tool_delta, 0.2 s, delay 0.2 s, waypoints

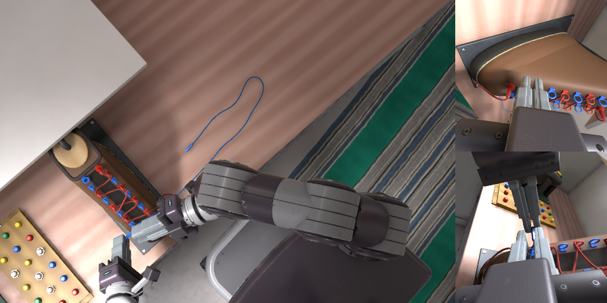R -192 1282 -34, -88 30 -37, -47 -71 53, 13. L -235 1292 -55, -14 64 75, -47 -71 52, 5. Base. Camera 2266, 0 99 12, 100 0 0

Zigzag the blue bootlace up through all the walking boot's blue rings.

R503501511500502500500 L500501498501495500495 B500500500
